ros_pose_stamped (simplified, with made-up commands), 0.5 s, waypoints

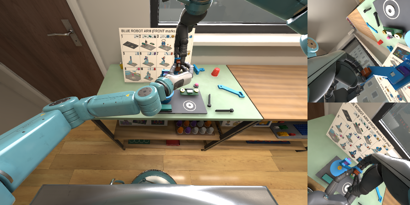R 533 -96 1070, -35 -3 -94, 94 -2 -35, 66, tips 15 10 125, 24 91 125, 7 91 125. L 541 -100 1026, 100 -6 -1, 6 100 -4, 14, tips 14 -32 124, 22 -60 124, 5 -60 125. Base. Camera 173 1 1274, 60 0 -80, 1 -100 0
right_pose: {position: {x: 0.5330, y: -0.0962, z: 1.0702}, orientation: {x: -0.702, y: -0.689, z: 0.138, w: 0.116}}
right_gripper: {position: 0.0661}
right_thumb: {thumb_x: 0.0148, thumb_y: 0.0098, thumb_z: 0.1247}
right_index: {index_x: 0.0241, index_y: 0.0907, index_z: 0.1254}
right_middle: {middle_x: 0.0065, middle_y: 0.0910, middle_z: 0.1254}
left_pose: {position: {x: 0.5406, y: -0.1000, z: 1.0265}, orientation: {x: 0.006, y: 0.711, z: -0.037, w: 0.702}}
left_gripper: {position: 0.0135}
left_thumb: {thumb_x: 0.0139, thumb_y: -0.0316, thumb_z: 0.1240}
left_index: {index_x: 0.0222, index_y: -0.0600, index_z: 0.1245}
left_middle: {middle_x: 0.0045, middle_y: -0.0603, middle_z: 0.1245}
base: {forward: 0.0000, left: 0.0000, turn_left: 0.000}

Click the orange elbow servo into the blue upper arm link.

right_pose: {position: {x: 0.5224, y: -0.0950, z: 1.0635}, orientation: {x: -0.697, y: -0.691, z: 0.147, w: 0.122}}
right_gripper: {position: 0.0539}
right_thumb: {thumb_x: 0.0149, thumb_y: 0.0096, thumb_z: 0.1247}
right_index: {index_x: 0.0231, index_y: 0.0764, index_z: 0.1248}
right_middle: {middle_x: 0.0064, middle_y: 0.0769, middle_z: 0.1250}
left_pose: {position: {x: 0.5563, y: -0.0982, z: 1.0257}, orientation: {x: 0.004, y: 0.710, z: -0.034, w: 0.703}}
left_gripper: {position: 0.0001}
left_thumb: {thumb_x: 0.0189, thumb_y: -0.0646, thumb_z: 0.1099}
left_index: {index_x: 0.0212, index_y: -0.0450, index_z: 0.1195}
left_middle: {middle_x: 0.0049, middle_y: -0.0446, middle_z: 0.1169}
